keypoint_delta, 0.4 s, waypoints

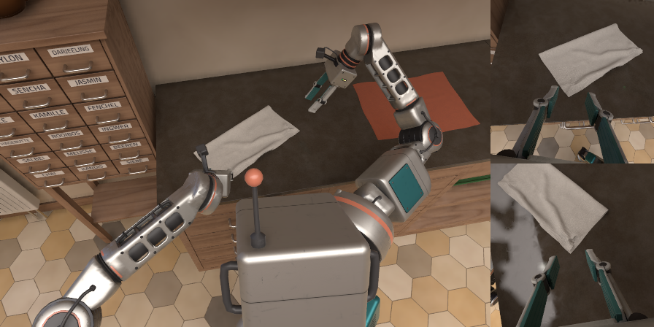R 208 802 784, -45 89 -3, -7 0 100, 50. L -105 802 498, 4 75 66, 100 0 -6, 50. Camera 942, -3 83 55, 100 3 0

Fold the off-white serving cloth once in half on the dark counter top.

done
